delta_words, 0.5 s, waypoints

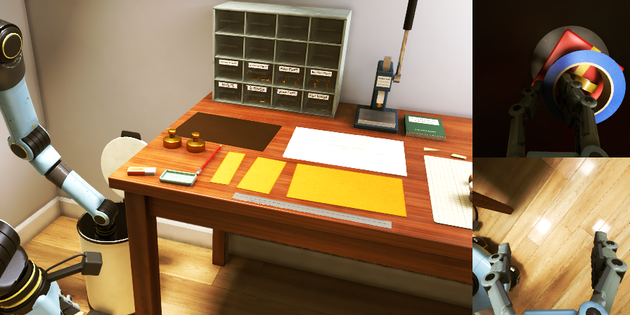R -218 558 478, 33 92 21, 40 7 -92, 104. L -429 1036 1262, -13 97 19, 97 8 23, 23. Camera 1229, 1 44 90, 100 -3 0

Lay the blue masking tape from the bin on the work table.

R left 1 up 3 L up 45 away 1 tipaway 0 close 23
